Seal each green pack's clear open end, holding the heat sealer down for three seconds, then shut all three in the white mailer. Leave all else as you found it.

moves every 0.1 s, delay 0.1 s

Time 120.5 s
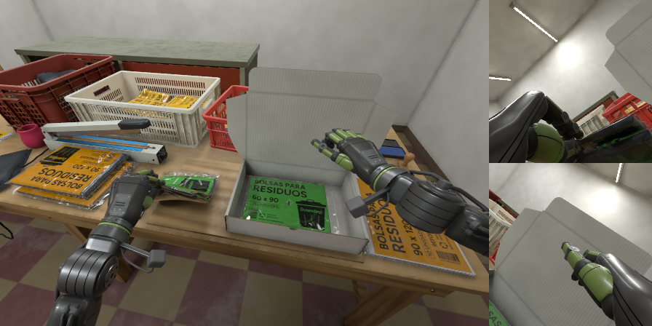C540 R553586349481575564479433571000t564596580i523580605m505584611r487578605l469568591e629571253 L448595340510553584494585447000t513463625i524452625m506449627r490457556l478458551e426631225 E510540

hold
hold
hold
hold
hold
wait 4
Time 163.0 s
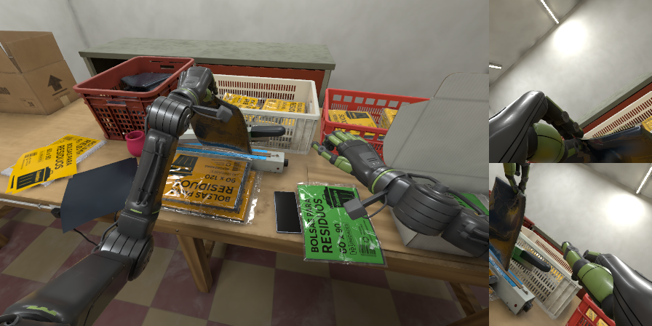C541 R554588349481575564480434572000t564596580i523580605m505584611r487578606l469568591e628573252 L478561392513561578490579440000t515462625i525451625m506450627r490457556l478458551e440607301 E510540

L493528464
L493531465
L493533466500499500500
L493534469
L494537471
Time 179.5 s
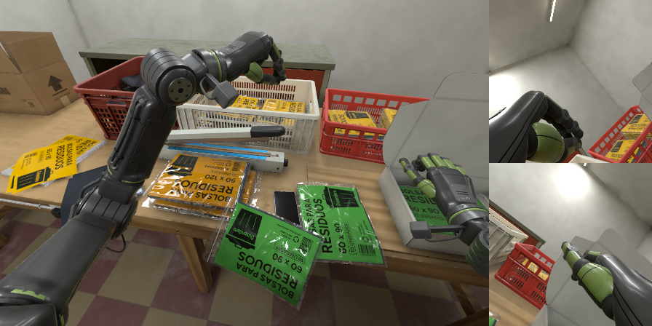C540 R606597341512568572511427567000t564596580i523580605m504584611r487578606l469568591e635568224 L518538360561562549452579461000t516459625i524450625m506451625r490459560l479460554e433587312 E510540

Lt500496498
hold
Lt500497499
L498499498t500496499
L498498497m499501499r500499499
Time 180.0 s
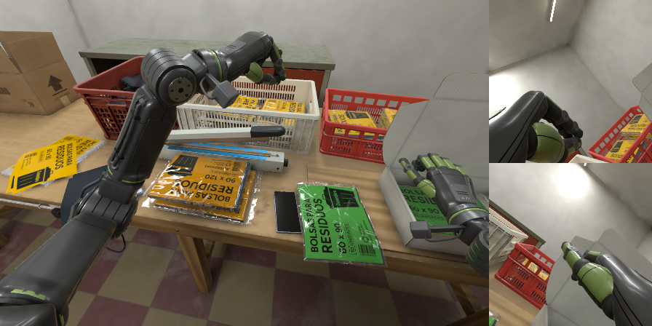C540 R606597341512568572511427567000t564596580i523580605m504584611r487578606l469568591e635568224 L518538360562562549452579461000t516459624i524450626m507450625r490460562l478461556e433587312 E510540

Lt500496499
hold
Lm500501500
hold
hold
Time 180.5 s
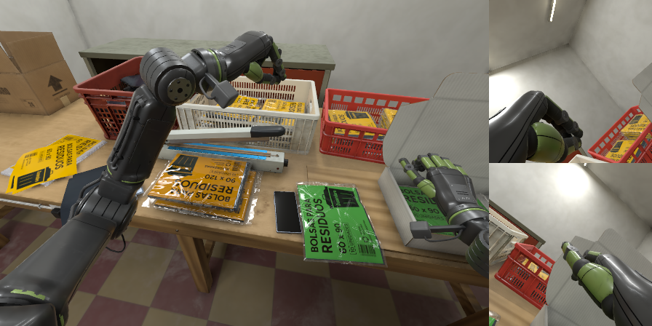C540 R606597341512568572511427567000t564596580i523580605m504584611r487578606l469568591e635568224 L518538360562562549452579461000t516459625i524450626m506451625r490459561l478461556e433587312 E510540

B500499500
Lr500500501
B500498500
B500496500
B500495500
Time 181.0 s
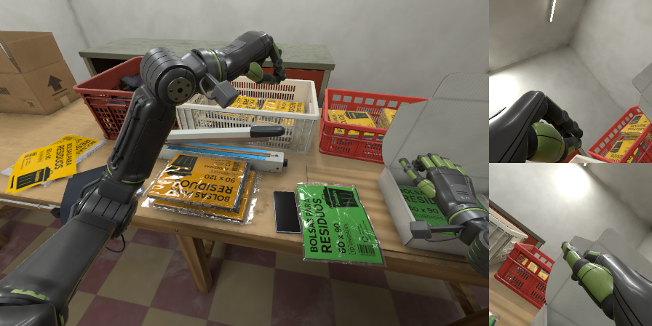C540 R607597341512568572511427567000t564596580i523580605m504584611r487578606l469568591e635568224 L518538360562562549452579461000t516459625i524450626m506451625r490459562l478461556e433587312 E510540

B501495500
B501494500
B501493500
B500492500
R499498499 B500492500
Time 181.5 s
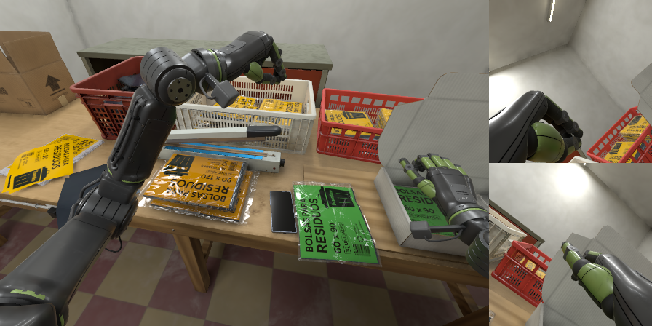C541 R607597341512568572511427567000t564596580i523580605m504584611r487578606l469568591e635568224 L518538360562562549452579461000t516459625i524450626m506451625r490459562l478461556e433587312 E510540

B501491500
B501491500
B501490500
B501490500
B501489500
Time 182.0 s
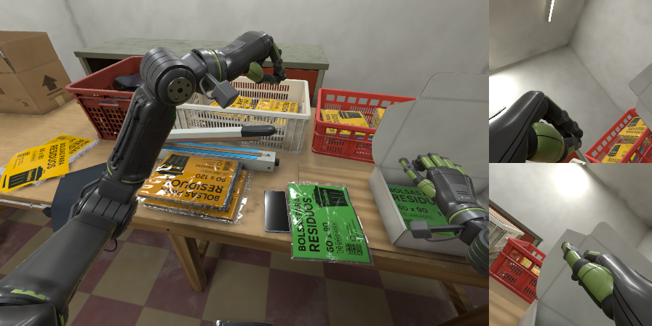C540 R607597342512568572511427567000t564596580i523580605m504584611r487578606l469568591e635568224 L518538360562562549452579461000t516459625i524450626m506451625r490459562l478461556e433587312 E510540

B500489500
B500489500
B501490500
B501490500
B501490500
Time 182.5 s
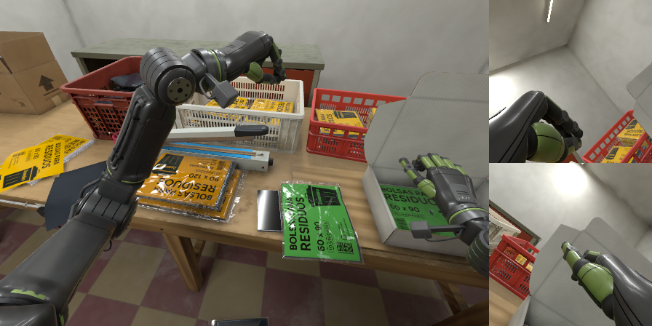C540 R606597342512568572511427567000t564596580i523580605m504584611r487578606l469568591e634568224 L518538360562562549452579461000t516459625i524450626m506451625r490459562l478461556e433587312 E510540

B501490500
B501490500
B500491500
B500491500
B500492500
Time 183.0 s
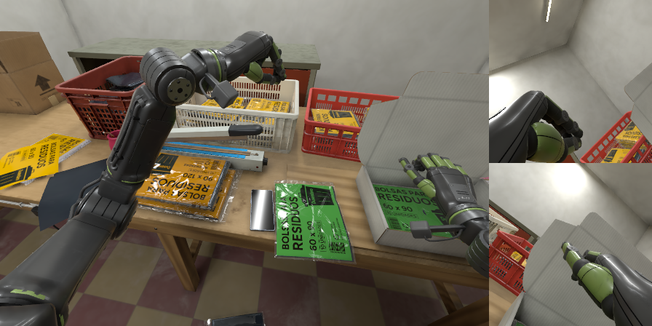C541 R606597341512568572511427567000t564596580i523580605m504584611r487578606l469568591e634568224 L518538360561562549452579461000t516459625i524450626m506451625r490459562l478461556e433587312 E510540

B501493500
B501494500
B501495500
B500496500
B500496500
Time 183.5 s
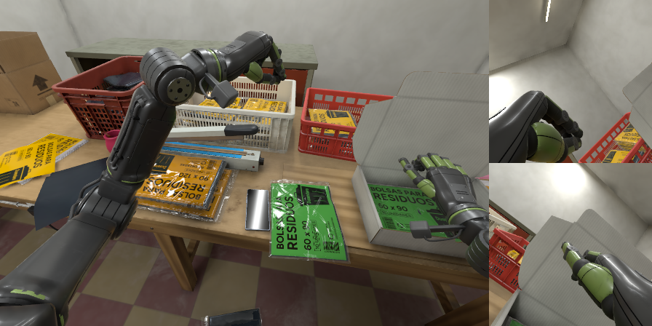C540 R606597342512568572511427567000t564596580i523580605m504584611r487578606l469568591e635568224 L518538360562562549452579461000t516459625i524450626m506451625r490459562l478461556e433587312 E510540

hold
B500498500
hold
B500496500
B501489500
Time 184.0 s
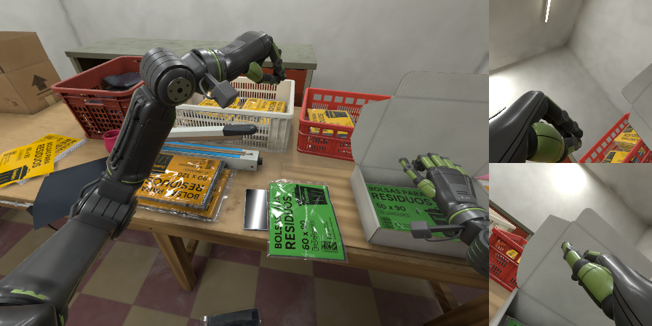C540 R606597342512568572511427567000t564596580i523580605m504584611r487578606l469568591e635568224 L518538360562562549452579461000t516459625i524450626m506451625r490459562l478461556e433587312 E510540

B502480500
B502473500
B502465500
B503458500
B504453500
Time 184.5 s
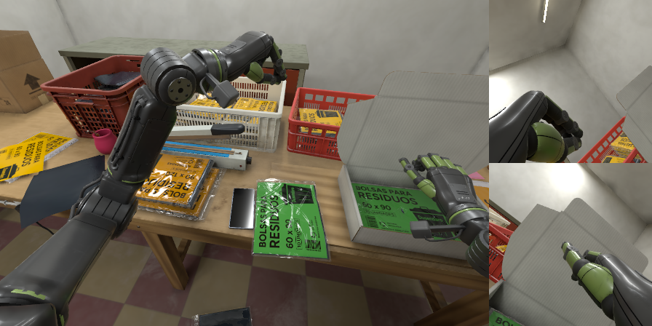C541 R607597341512568572511427567000t564596580i523580605m504584611r487578606l469568591e633568224 L518538360562562549452579461000t516459625i524450626m506451625r490459562l478461556e432587312 E510540

B504449500
B504444500
B504441501
B504439501
B504438500
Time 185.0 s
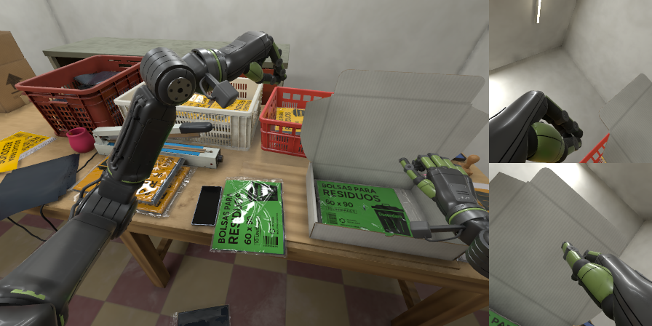C540 R607597341512568572511427567000t564596580i523580605m504584611r487578606l469568591e632568224 L518538360562562549452579461000t516459625i524450626m506451625r490459562l478461556e430587312 E510540

B504439500
B505439500
B505442500
B504445500
B503450500
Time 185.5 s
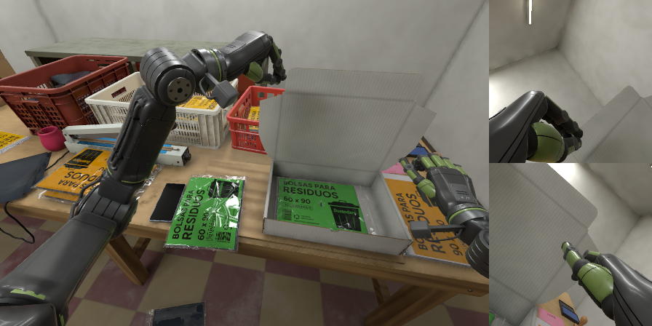C540 R606597342512568572511427567000t564596580i523580605m504584611r487578606l469568591e631568224 L518538360561562549452579461000t516459625i524450626m506451625r490459562l478461556e430587312 E510540

B503454500
B503461500
B502467500
B502474500
L497499499 B501482500
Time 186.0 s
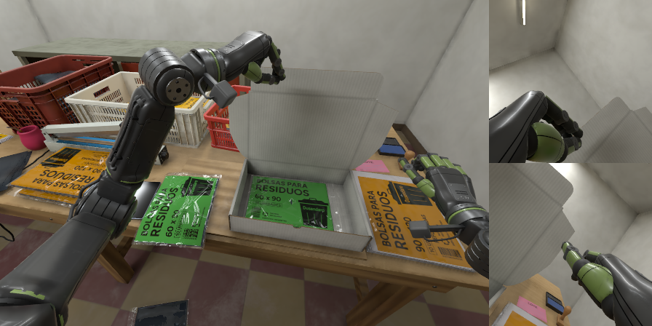C540 R606597342512568572511427567000t564596580i523580605m504584611r487578606l469568591e633568224 L517538360561562549452579461000t516459625i524450626m506451625r490459562l478461556e431587312 E510540

B501490500
hold
hold
hold
hold
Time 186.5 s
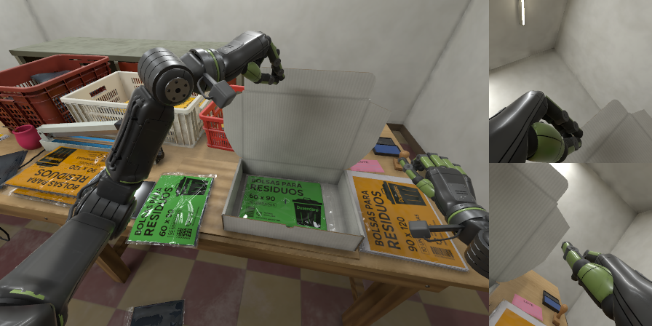C540 R606597342512568572511427567000t564596580i523580605m504584611r487578606l469568591e635568224 L517538360562562549452579461000t516459625i524450626m506451625r490459562l478461556e433587312 E510540

hold
hold
hold
hold
L498499499
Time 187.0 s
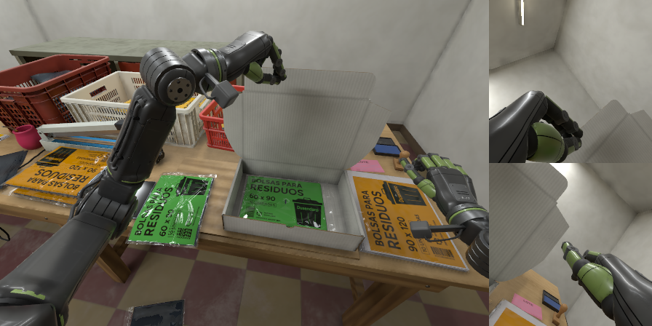C540 R606597342512568572511427567000t564596580i523580605m504584611r487578606l469568591e635568224 L518538360562562549452579461000t516459625i524450626m506451625r490459562l478461556e433587312 E510540

hold
hold
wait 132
B496504494
B488511483
B479521469
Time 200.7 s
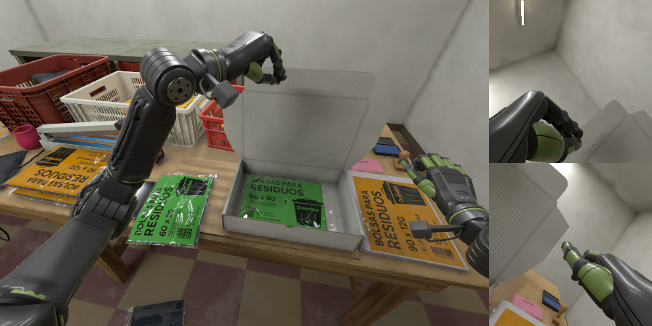C541 R606597341512568572511427568000t564596580i523580605m504584611r487578606l469568591e634568224 L518538360561562549452578461000t516459625i524450626m506451625r490459562l478461556e433587312 E510540

B471530457
B464537446
B460542439
B458545435
B458545435
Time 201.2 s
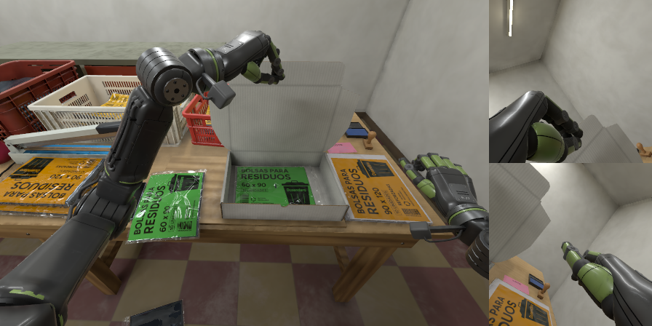C540 R606596341512568572511427567000t564596580i523580605m504584611r487578606l469568591e635568224 L517537359562562549452579461000t516459625i524450626m506451625r490459562l478461556e432587312 E510540

B459543437
B463538444
B469532453
B476524464
B485516477
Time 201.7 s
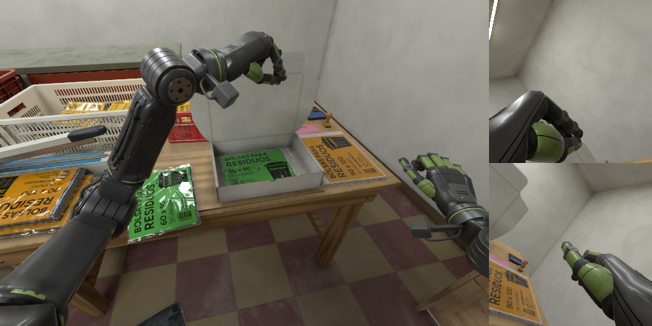C540 R607596342512568572511427567000t564596580i523580605m504584611r487578606l469568591e636568225 L518537360562561549452579461000t516459625i524450626m506451625r490459562l478461556e434587313 E510540

B494506491
hold
hold
hold
hold
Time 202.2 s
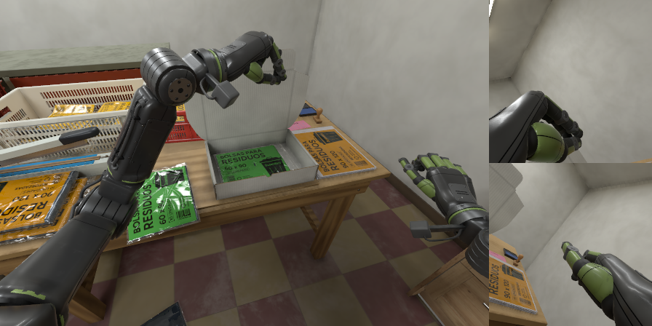C541 R606597342512568572511427567000t564596580i523580605m504584611r487578606l469568591e635568224 L518538360561562549452579461000t516459625i524450626m506451625r490459562l478461556e433587312 E510540

hold
hold
hold
hold
hold
